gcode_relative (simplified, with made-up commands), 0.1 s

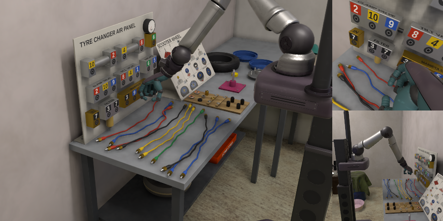R 589 107 946, -7 33 -94, 100 4 -6, 11, tips 18 29 106, 18 66 108, 6 43 75, -10 40 66, -21 39 60. Base. Camera -173 1310 1616, 44 -78 -45, -87 -50 1

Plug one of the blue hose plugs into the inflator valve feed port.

G91 G1 X7.1 Y19.4 Z-13.2 A1.0 B-0.8 C-0.2 S10.7
